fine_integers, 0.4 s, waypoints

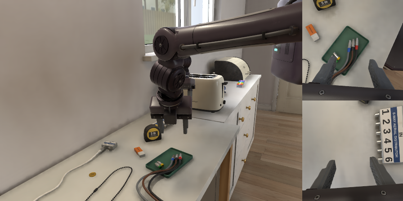R 477 -157 112, 0 34 -94, 86 -47 -17, 63. L 498 205 152, -2 -47 -88, -100 3 1, 60. Base. Camera 457 796 422, 17 -94 -29, -99 -16 -5
47712,-15707,11232,-24547,-14101,-2418,6277,49774,20471,15195,19174,-19666,4756,5988,0,0,0

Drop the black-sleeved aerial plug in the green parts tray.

done
